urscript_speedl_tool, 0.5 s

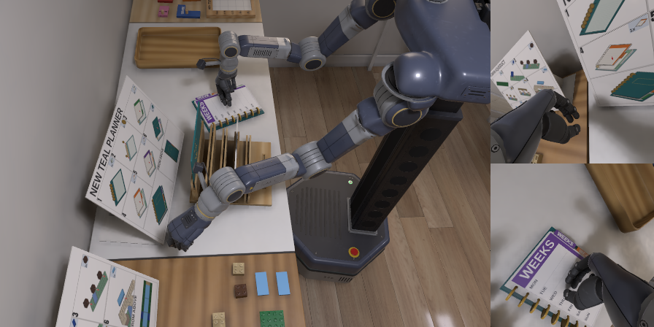R -20 1043 998, 25 82 -51, -37 57 74, 7, tips 15 32 124, 23 55 124, 6 53 122, -10 40 66, -22 39 59. L -125 979 427, -5 100 -3, 86 6 50, 8, tips 15 -36 125, 23 -58 126, 6 -58 125, -10 -40 66, -22 -39 59. Base. Camera 1075, 4 82 57, 100 -4 0

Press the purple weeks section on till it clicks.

speedl(in_tool([0.017, -0.081, -0.076, -0.05, -0.01, -0.11]), a=5) # right
rq_move(190) # right
set_thumb([0.000, 0.000, 0.000]) # right
set_index([-0.002, -0.003, -0.002]) # right
set_middle([0.000, 0.003, 0.000]) # right
set_ring([0.000, 0.000, 0.000]) # right
set_little([0.000, 0.000, 0.000]) # right
speedl(in_tool([0.001, -0.001, 0.001, 0.00, 0.00, 0.00]), a=5) # left
rq_move(234) # left
set_thumb([0.000, 0.000, 0.000]) # left
set_index([0.000, 0.000, 0.000]) # left
set_middle([0.000, 0.000, 0.000]) # left
set_ring([0.000, 0.000, 0.000]) # left
set_little([0.000, 0.000, 0.000]) # left
set_base([0.000, 0.000, 0.000])
